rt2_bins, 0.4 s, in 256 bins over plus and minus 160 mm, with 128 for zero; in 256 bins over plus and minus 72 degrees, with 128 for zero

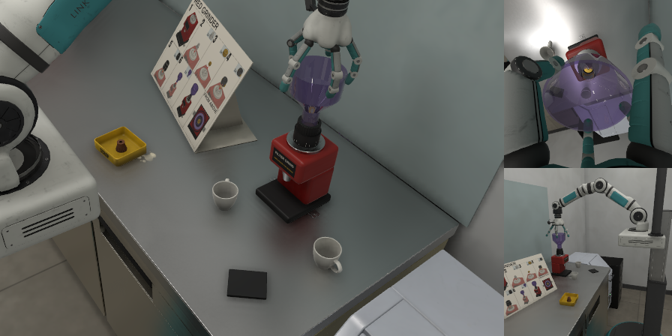R 727 18 367, 0 0 -100, 28 -96 0, 111, tips 0 -65 146, 100 -33 140, 37 52 147, -36 51 147, -90 -29 144. Base. Camera -45 -662 975, 50 56 -66, 79 -60 9

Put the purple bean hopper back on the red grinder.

0 127 128 112 128 128 128 100 128 128 128 128 128 128 128 128 128 128 128 128 128 128 128 128 128 128
